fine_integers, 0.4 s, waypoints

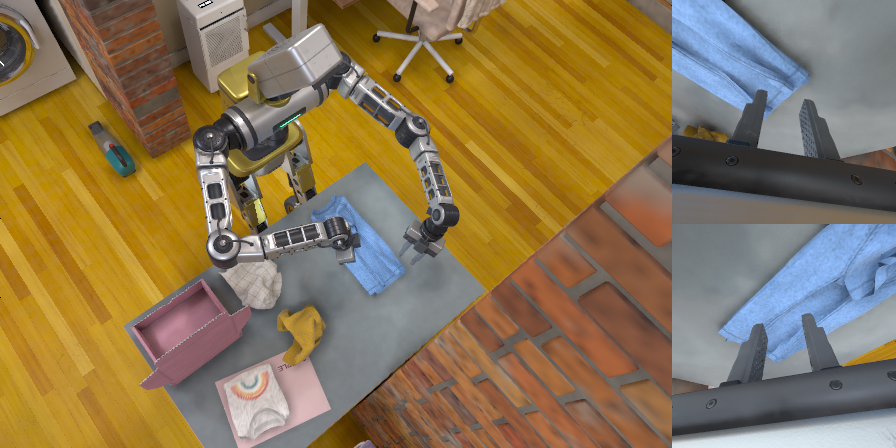R 472 -54 97, 13 28 -95, -84 54 5, 36. L 588 82 78, -3 -42 -91, 93 33 -18, 34. Base. Camera 803 -556 1546, -27 33 -90, 65 76 8
47166,-5401,9714,-13658,25354,2710,3615,58802,8228,7759,16208,23744,-5401,3430,0,0,0

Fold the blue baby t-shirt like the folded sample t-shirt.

57213,-5264,6396,-18852,21323,3688,3615,58328,6839,6134,20024,20325,-4158,3430,-6,-1,-2
